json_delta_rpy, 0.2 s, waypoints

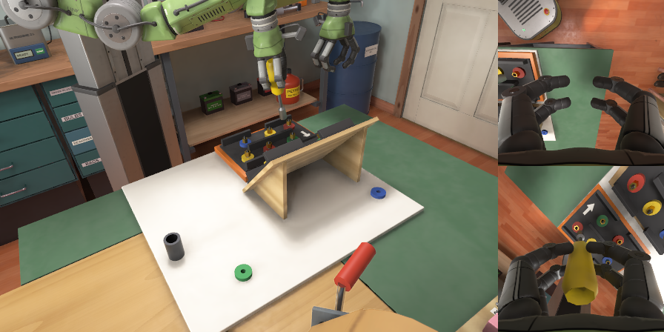R 416 43 177, 9 15 -98, 31 -94 -11, 15, tips 18 -17 130, 18 15 131, -18 14 131, -18 -16 131. L 507 242 157, 0 0 -100, 51 86 0, 30, tips 18 23 131, 18 -23 131, -18 -22 130, -18 23 131. Base. Camera 778 -715 529, -43 69 -59, 88 48 -7

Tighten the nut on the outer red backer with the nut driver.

{"right": {"position": {"x": 1.1, "y": 0.6, "z": -1.6}, "rotation": {"roll": -1.1, "pitch": -1.7, "yaw": 11.5}, "grip": 0.00, "thumb": {"thumb_x": -0.2, "thumb_y": 6.0, "thumb_z": -3.2}, "index": {"index_x": 1.0, "index_y": -12.0, "index_z": -8.0}, "middle": {"middle_x": 1.0, "middle_y": -10.0, "middle_z": -6.0}, "ring": {"ring_x": 1.0, "ring_y": 14.0, "ring_z": -9.0}}, "left": {"position": {"x": 0.1, "y": 0.2, "z": -0.1}, "thumb": {"thumb_x": 0.0, "thumb_y": 0.1, "thumb_z": 0.1}, "index": {"index_x": 0.0, "index_y": 0.0, "index_z": 0.6}, "middle": {"middle_x": 0.0, "middle_y": -1.0, "middle_z": 0.7}, "ring": {"ring_x": 0.0, "ring_y": 0.0, "ring_z": 0.7}}, "base": {"forward": 0.0, "left": -0.1, "turn_left": 0.0}}
